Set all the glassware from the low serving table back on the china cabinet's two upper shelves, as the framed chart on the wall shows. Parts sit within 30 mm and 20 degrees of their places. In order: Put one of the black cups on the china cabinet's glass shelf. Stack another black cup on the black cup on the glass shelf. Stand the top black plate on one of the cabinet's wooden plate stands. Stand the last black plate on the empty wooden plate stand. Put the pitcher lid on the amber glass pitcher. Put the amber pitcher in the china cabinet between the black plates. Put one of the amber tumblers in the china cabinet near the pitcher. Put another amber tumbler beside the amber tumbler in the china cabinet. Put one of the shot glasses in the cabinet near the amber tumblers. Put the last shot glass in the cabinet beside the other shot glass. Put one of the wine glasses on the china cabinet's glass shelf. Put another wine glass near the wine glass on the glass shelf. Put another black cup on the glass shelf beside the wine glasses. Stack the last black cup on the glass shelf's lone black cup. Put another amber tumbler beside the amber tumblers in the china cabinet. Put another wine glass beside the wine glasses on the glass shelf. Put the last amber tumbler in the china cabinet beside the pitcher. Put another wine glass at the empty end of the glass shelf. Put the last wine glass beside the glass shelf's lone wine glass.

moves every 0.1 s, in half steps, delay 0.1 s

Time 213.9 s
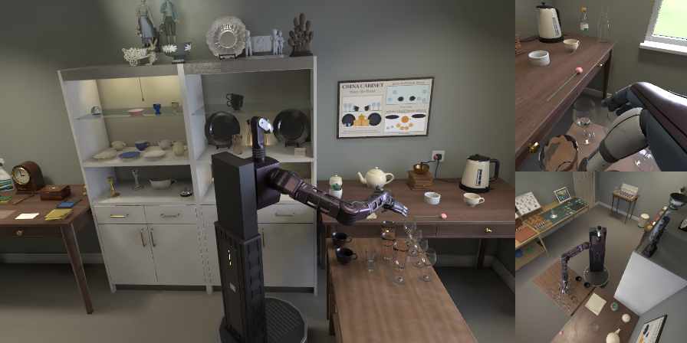C520 R664719658505581559600500491081t512488602i518588605m504591604r489592602l476589585e587679590

R501564522
R499534513
hold
hold
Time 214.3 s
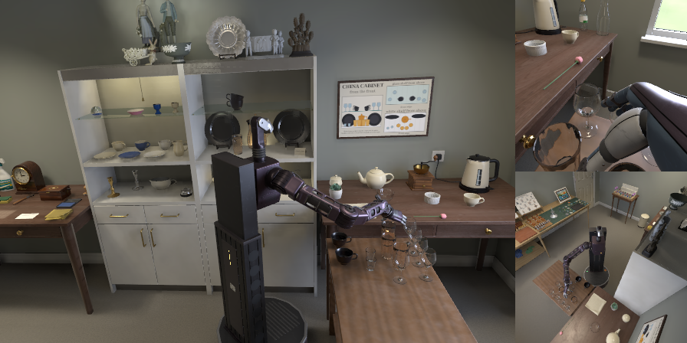C520 R665731662506581558599500490081t512488602i518588604m504591604r489592602l476589585e587686596

hold
hold
R499518518503500499500
R500540535507500500500
R501556549510500499500
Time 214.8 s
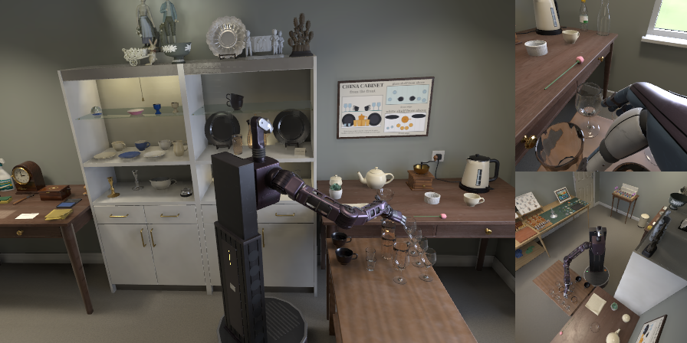C520 R665733664506580559599500490081t512488602i518589604m504591604r489592602l476589585e587687597

R503558550508502498500
R502556548505502499500
R502548540t500508502i500495501m500496501r500494501l500495503
R500538535501500498500i500495501
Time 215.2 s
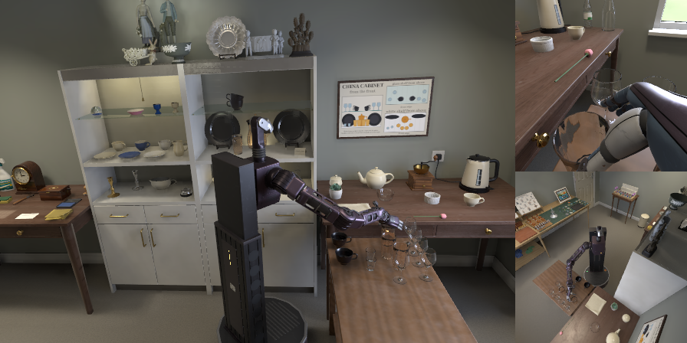C520 R666744673507577564599500489081t512488602i518589604m504591604r489592602l476589585e587695608

R500530528i500495501
R500518516t500502501i500502499m500494500r500495500l500496502
Rt499499501i499504499l500496502
R497516505m500494500r500496500
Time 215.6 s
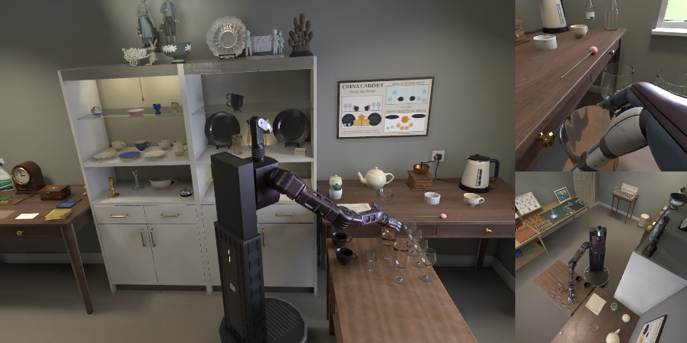C520 R667748677508576564599499489081t515491603i518584606m504585605r489584602l476583588e587698615

Rm500494500r500495500l500498501
Rm500494500l500497501
Rm500494500r500496500l500496502
Rt500498499m500494500r500495500
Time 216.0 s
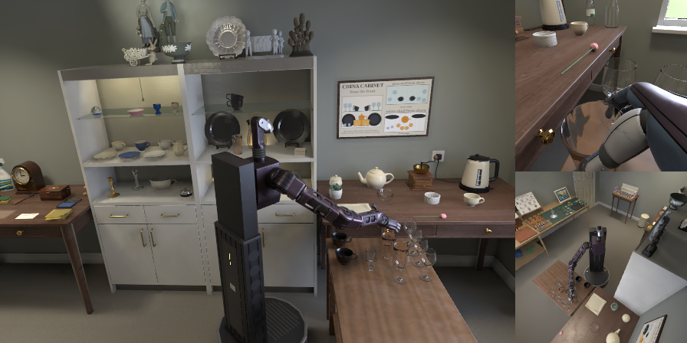C520 R667750678507577564599500489079t513491604i517588605m504578605r489579602l477579590e587699615

Rt500499499m500500501r500498500l500497501
Rt500513503i500493502m500497500l501500500
Rt500527504i500486503m500494500
Rt501540501i500478502m500487498r500497500l500499501
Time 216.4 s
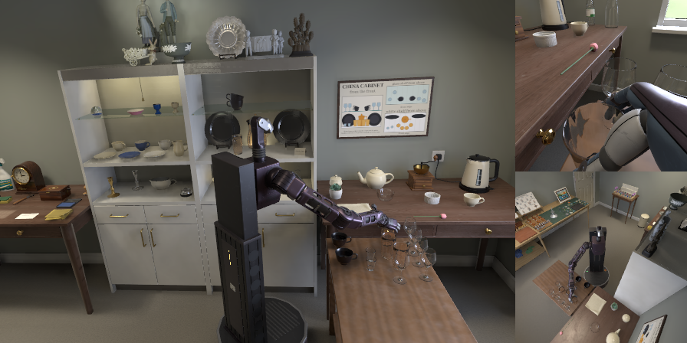C520 R667750678507577564599500489074t513494604i517585606m504577605r489576602l477577591e587699615

Rt501536500m500485498
Rt501533500i499481501m500483498
R500498500m500482497
Rt500530500r500495500
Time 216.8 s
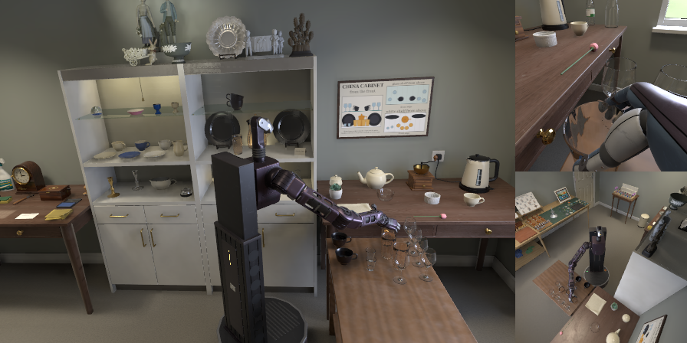C520 R667750678507577564599500489066t513500606i517580606m503577605r489574602l477575592e587698615

hold
R497484501
R497462501
R497430501e509472468
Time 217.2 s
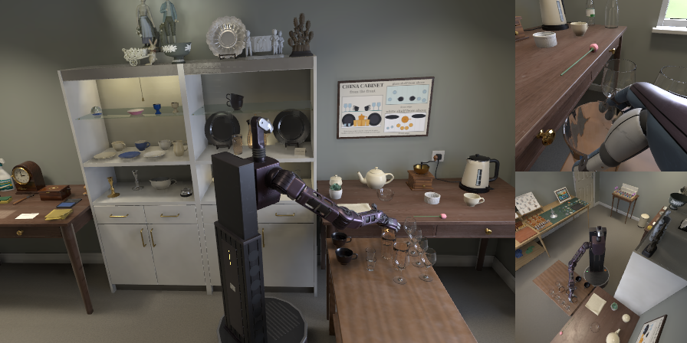C520 R667748678507577564599500489066t513499606i517579606m503577605r489573602l477575592e587698615

R497402501
R498384499t499531500
R497378498
R495374501502498501500
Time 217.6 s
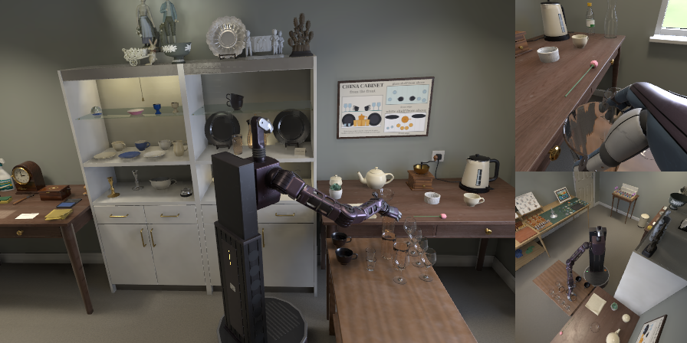C520 R667730678508577564599499489066t513499605i517579606m503577605r489573602l477575592e589692609

R491376504
R476380514500492500500
R452388527500486500500
R426402542500480500500e507464483
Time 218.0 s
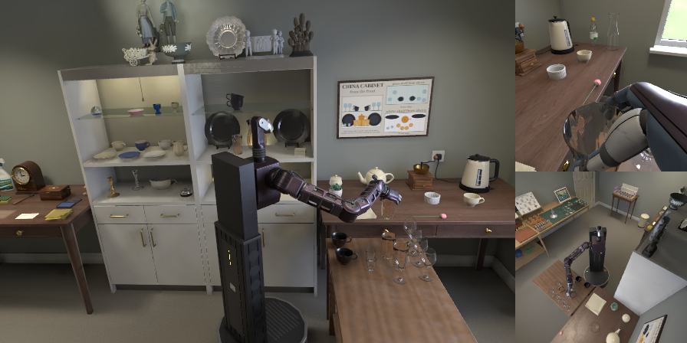C520 R664706679505577564600500492066t513499605i517579606m503577605r489573602l477575592e592683604

R407412552500476500500t498531500m501483498r501496500
R397420560500472500500
R395424564500470500500
R394424565502468501500
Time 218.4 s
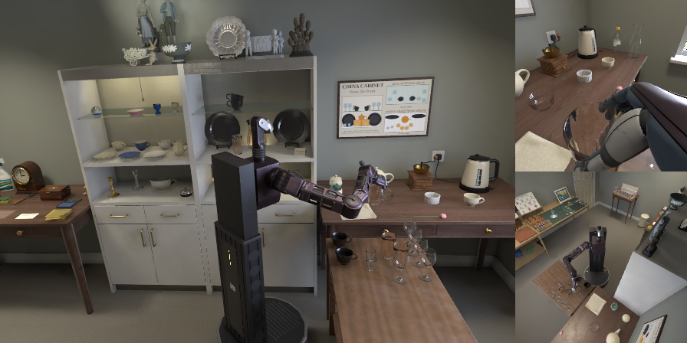C520 R646689689495577564600500508067t511499605i517579606m503577606r489573602l477575592e593678602

R396424566502470501500
R396424566500470500500e519474539
R398424567500470500500t501530500i501485501e523446537
R396422566500470500500e523424537
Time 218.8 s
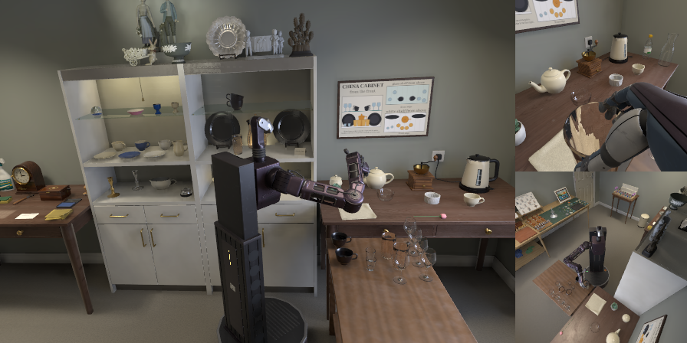C520 R625675702483577562596499528067t511499605i517579606m503577606r489573602l477575592e596674608

R395422564502470501500e519416534
R392424562501470503500e515416541
R388428560499472502500
R392434553500474500500e505428547
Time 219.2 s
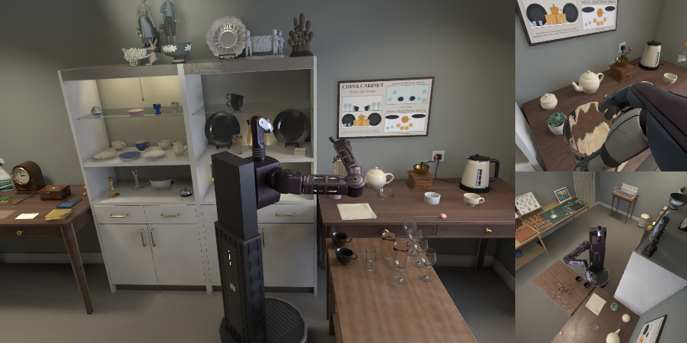C520 R605660714470577557589500546066t511499605i518579606m503577606r489573602l477575592e600659616

R398442547500476500500e500426544
R414450535502480501500t502530500i499485501r500496500e496434530
R434462526502484501500
R459476515500490500500
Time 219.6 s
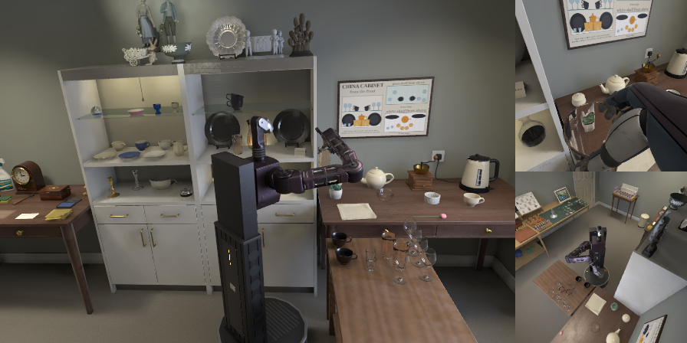C520 R586649723462577552581500559066t512499605i517579606m503577606r489573602l477575592e600645625

hold
R494496503
hold
hold
B498503504
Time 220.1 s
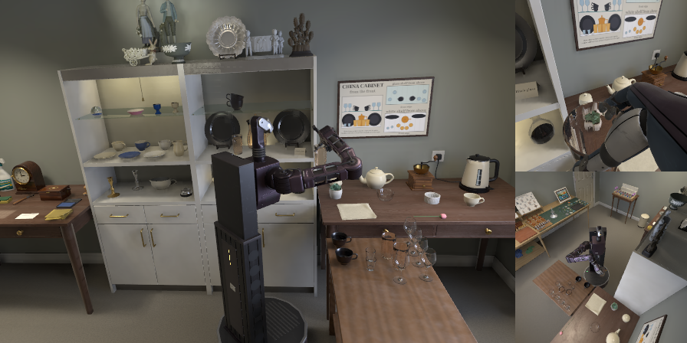C520 R582647724461577551579500561066t513499605i517579606m503577606r489573602l477575592e600642628

B493510515
B486519530
B479529545
B472537557
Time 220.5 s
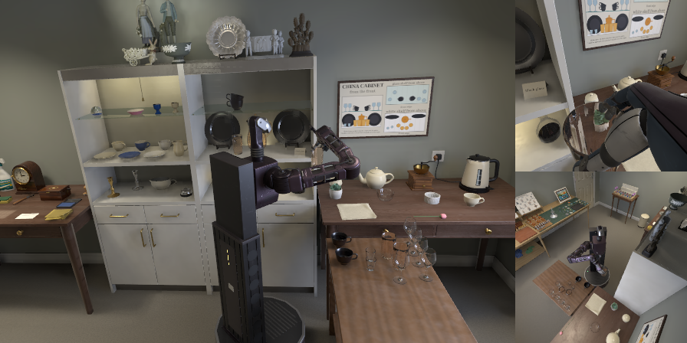C520 R576648729458576549576500565066t513499605i517579606m503577606r489573602l477575592e596642635

B468543566
Rt500529500 B465546571
B465546571
B465544569
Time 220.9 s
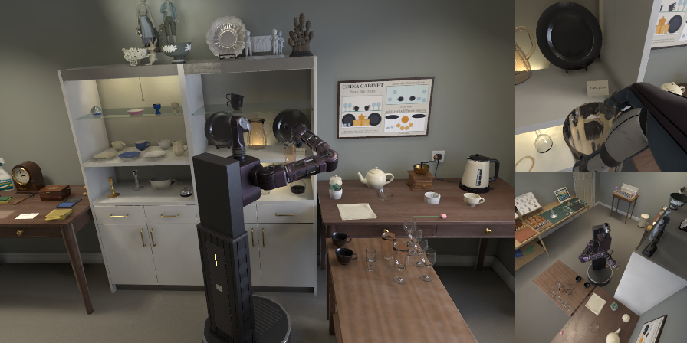C520 R537647751450577540563500578066t513499605i517579606m503577606r489573602l477575592e577642662

B469539563
B475533552
B482525538
B490515522
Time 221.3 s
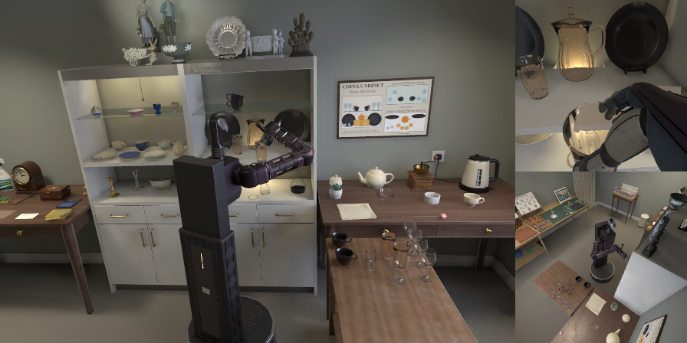C520 R496647763444577530547500588066t513499605i517579606m503577606r489573602l477575592e552642683

hold
hold
hold
hold
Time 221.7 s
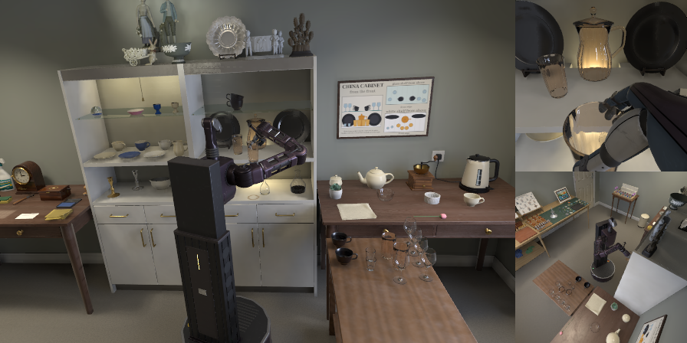C520 R488647765442577528544500590066t513499605i517579606m503577606r489573602l477575592e547642687

hold
Rt499528500
hold
hold
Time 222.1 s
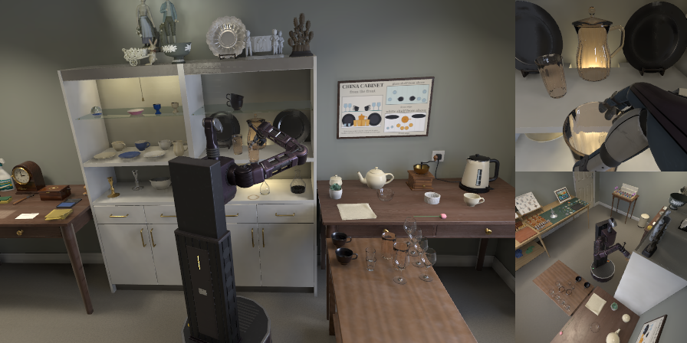C520 R489647765442577528544500590066t513499605i517579606m503577606r489573602l477575592e547642687

R492500525
R484500558
R475502594
R472502618501500498500
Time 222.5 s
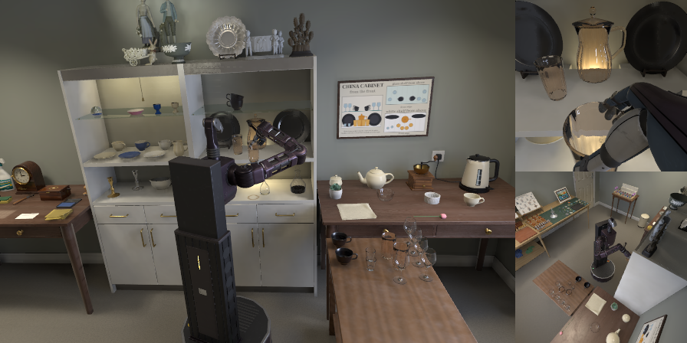C520 R488647770442577528544500590066t512499605i517579606m503577606r489573602l477575592e545642691

R470502631
R470502633503500499500
R471504624503500499500
R474508608
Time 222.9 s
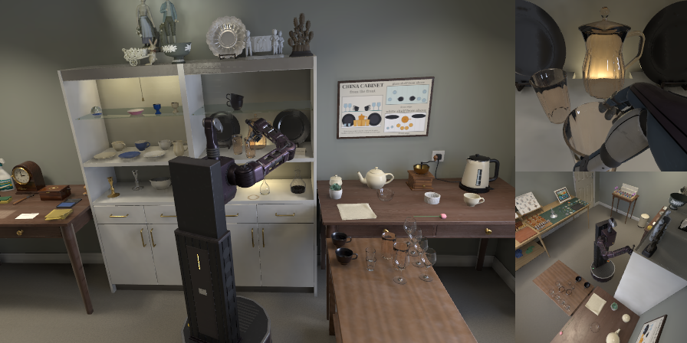C520 R483648795442577527543500590066t512499605i517579606m503577606r489573602l477575592e531642709

R482516570503500499500
R491526534e475508518
R498520511
hold
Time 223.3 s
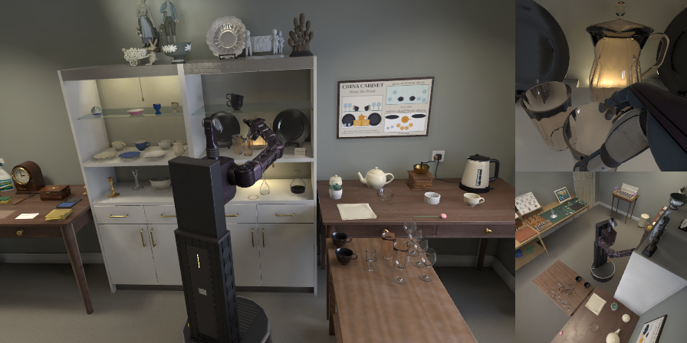C520 R479652811442577527542500591066t512499605i517579606m503577606r489573602l477575592e519643719

R498502499
hold
hold
Rt499514501i500493501m501491499r500498500
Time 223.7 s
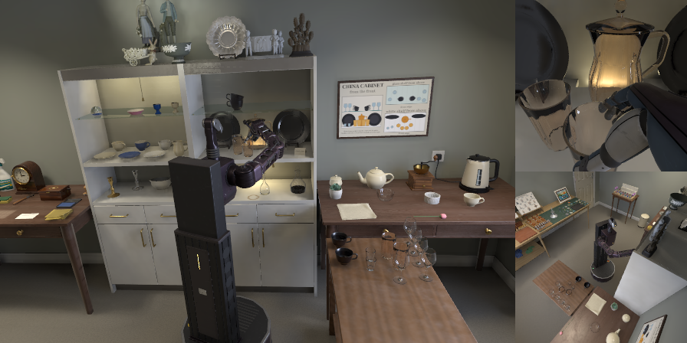C520 R479653811442577528543499591066t513499605i517579606m503576606r489573602l477575592e519643719

R497500501t501500500i500499500m500499500r500499500
Rt500498500i500502500m500502500r500502500l500502499
Rt500497500i500504500m500505500r500505500l500504499
Rt499495499i500505500m500511500r500514500l500510496
R501496498t499495499i500506499m500511500r500514500l500510496
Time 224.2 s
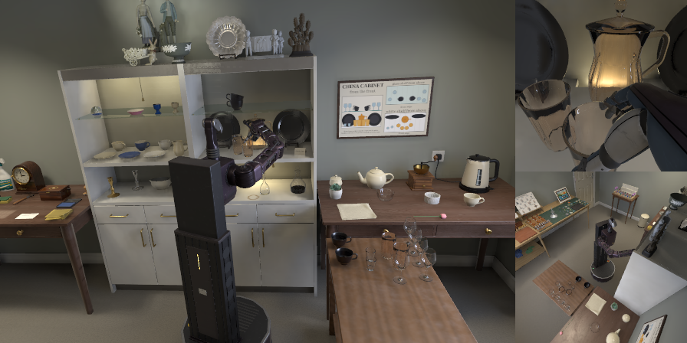C520 R479653811442577528543499590077t513493604i517584606m504580606r489576603l477578591e519643719

R514484492t500495498i500506498m500507499l500508496
R529470482
R543456470t500499500i500501500
R553450457t500502501
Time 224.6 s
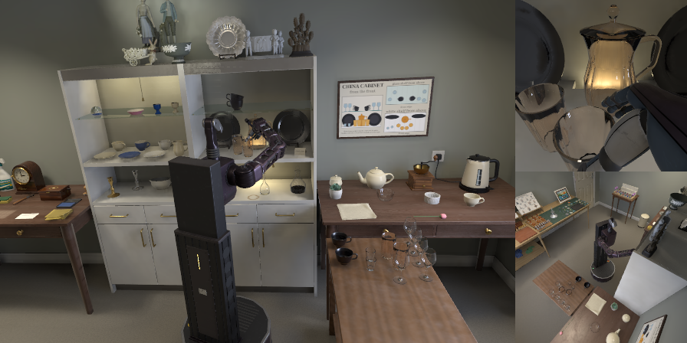C520 R483649809442577528543499590081t513488602i517590604m503589605r489589603l477587586e521642717

R551458433
R545472408
R536484384e582498412
R527492375e577506408
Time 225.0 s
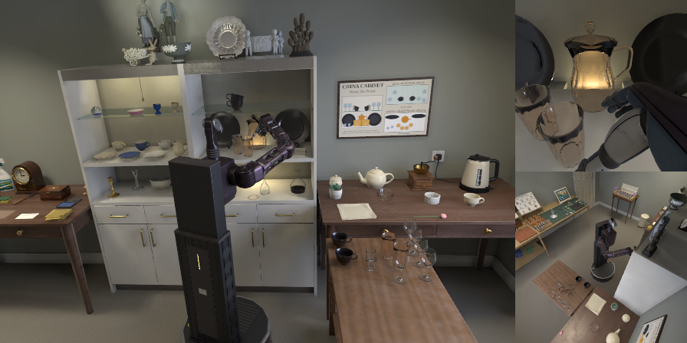C520 R494642795442577529543499590081t513490603i517589604m503589605r489589603l477588586e532640708

R521498382e563508412
R516502398
R511502423
R506500446
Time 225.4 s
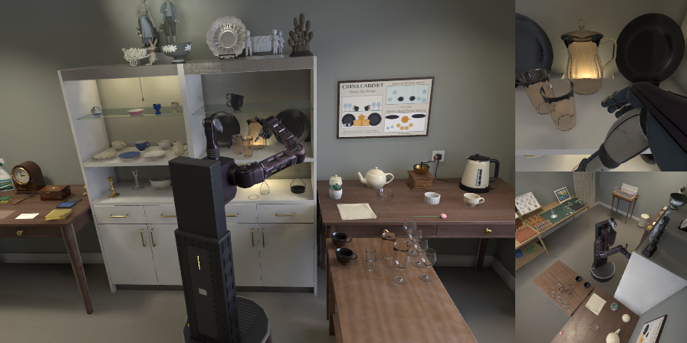C520 R498641773442577529543498590081t513490603i517589604m503589605r489589603l477588586e545641691

R503500472
hold
R497500498
hold
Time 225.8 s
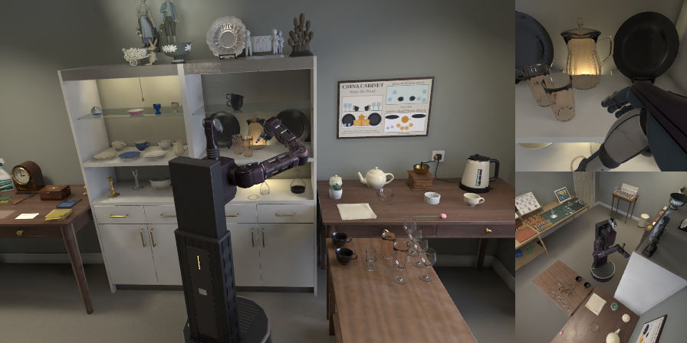C520 R500641767442577528543499590081t513490603i517589604m503589605r489589603l477588586e548642685

hold
B498497496
B493490485
B485480470
B476471454
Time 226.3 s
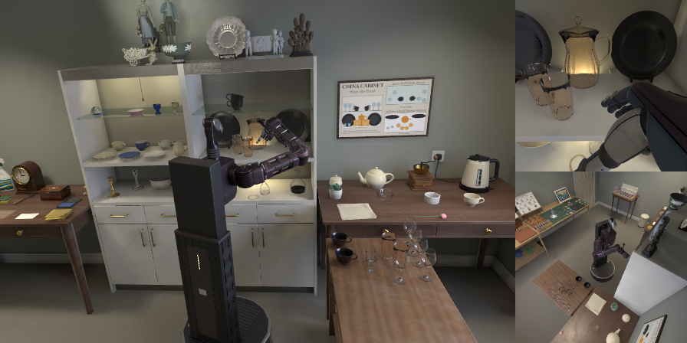C520 R502642766443577529544500590081t513490603i517589604m503589605r489589603l477588586e549642681

B469464442
B465459434
B463456430
B463456429
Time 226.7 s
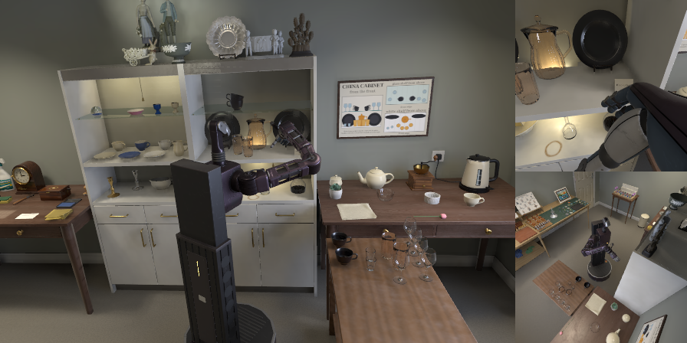C520 R525641734448577538558499581081t513490603i517589604m503589605r489589603l477588586e558642644

B466460435
B470465443
B477472455
B485481470
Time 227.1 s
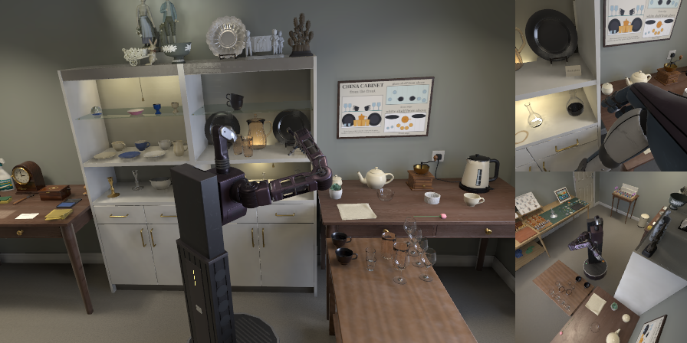C520 R546641693456576547573499569081t513490603i517589604m503589605r489589603l477588586e561642600

B493491486
hold
hold
hold
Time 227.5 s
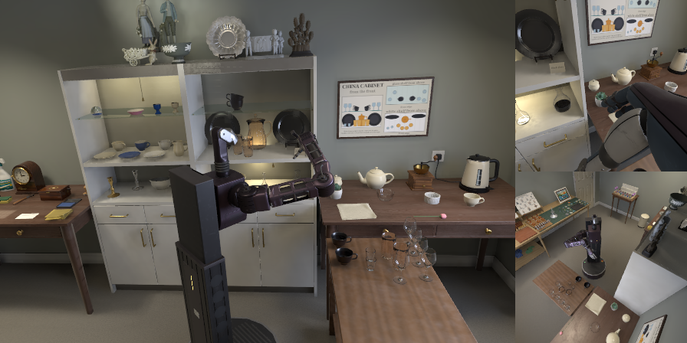C520 R550641682459577550576499565081t513490603i517589604m503589605r489589603l477588586e560642587

hold
hold
hold
hold
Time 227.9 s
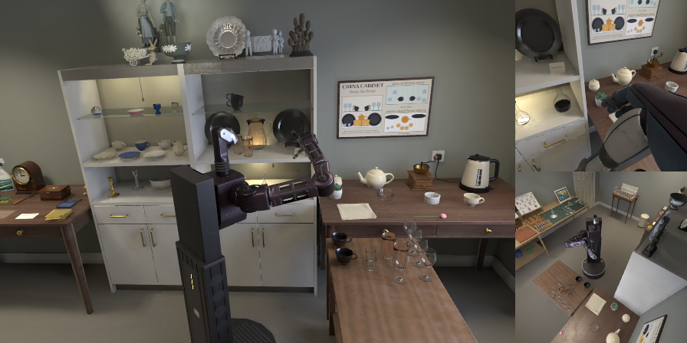C520 R550641682459577549576499565081t513490603i517589604m503589605r489589603l477588586e560642587

R512516488498506499500i500501500m500499500l500499500
R532534470498512499500r500499500l500499501
R553556450497518501500t500506502i500497501m500497501
R567572437496524500500t500503501r500498500
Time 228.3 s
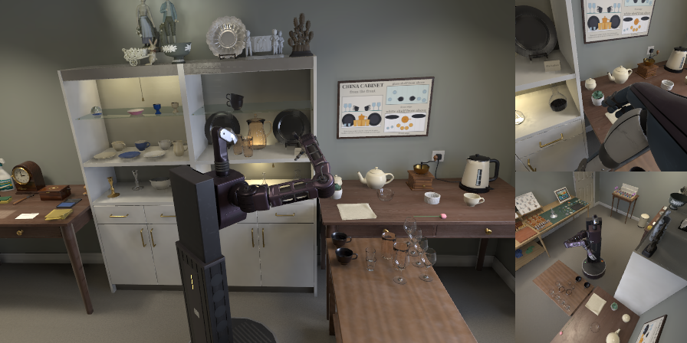C520 R553645680461577550579499562081t513490604i517589604m503588605r489588603l477587586e560644584

R576584431496528500500t500509502i500496501m500496500l500499501
R580588427494530499500t500501500m500498500r500498500
R580592424494530499500t500506501l500498501
R578592423494530499500t500498499m500499500r500498500l500498501
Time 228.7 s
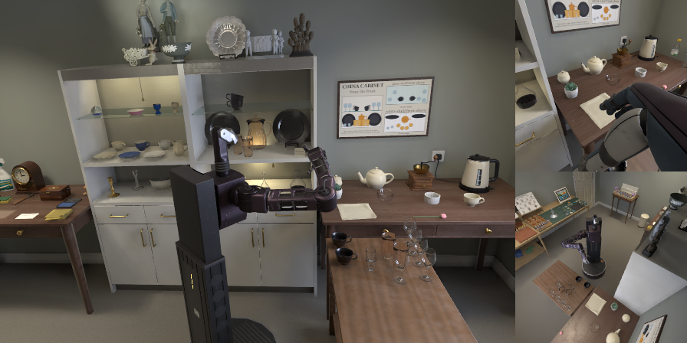C520 R569660666470578555589501546074t513497605i517582606m504584605r489586603l477586587e559652569

R576594422494530499500t500502500i501504499e473524428
R575594419494530499500t500509501i501500500m500496500r500497500l500499500
R569596418495530497500t500499500i500502499m500499500
R566598416495530497500i500501499m500499500
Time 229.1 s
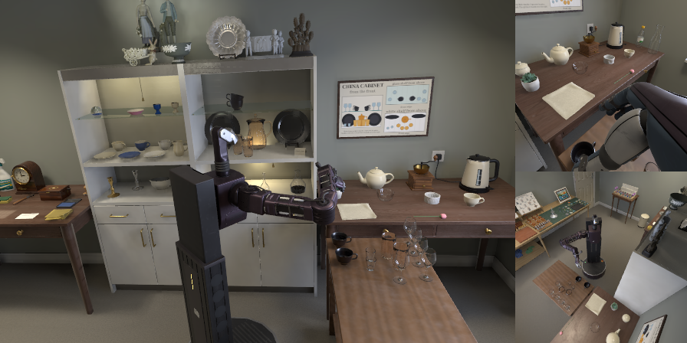C520 R585679651482581556596502528071t513499605i518582607m504583605r489584603l477582589e554658555

R563598416496532500500
R563596416496532500500t500498499i500503498
R564598415494532499500i500503498
R564598415494532499500i500505499
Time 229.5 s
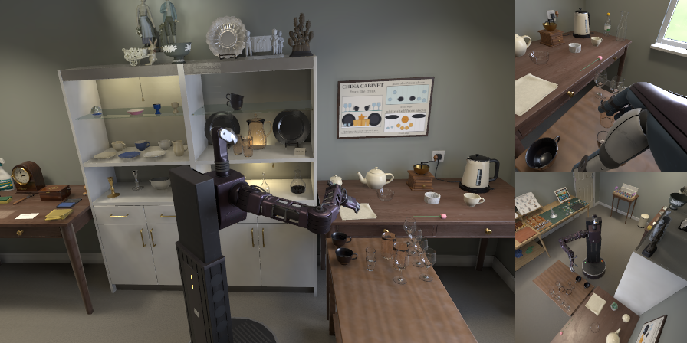C520 R599699634495582556600502507071t513497605i517579607m504582605r489583603l478580590e548662546

R568596417494532499500t500507501i500503499m500497500
R568596420494532499500t499500500i500504498m500499500
R566602432494528499500i500501499m500501500
R558608448497524498500t500496499i500500499m500501500e512538530
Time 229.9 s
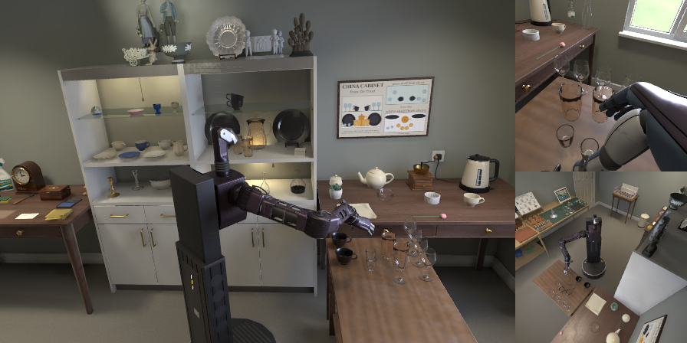C520 R613719617507585553599501485068t513500605i517582606m504580605r489582603l478580590e547666544

R543610479497518498500m500501500l499502499e518546545
R528608503498512499500t500499500
R514588520
R505564519
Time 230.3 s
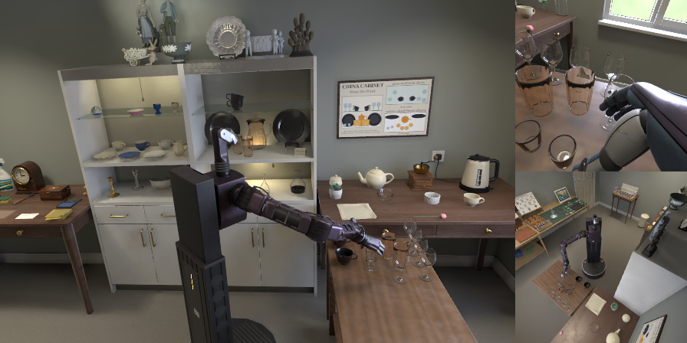C520 R623740610514586550596500473073t513497604i517582605m504582605r489582603l477580590e550675552

R501532514
hold
hold
hold
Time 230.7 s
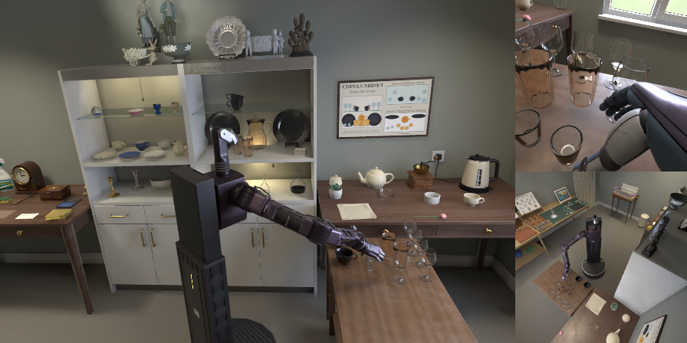C520 R624749612514586550596500472073t513497605i517582605m504582605r489582603l477580590e550681557

hold
hold
R502516513504500498500
R505536524506500497500
R507552532508500498500
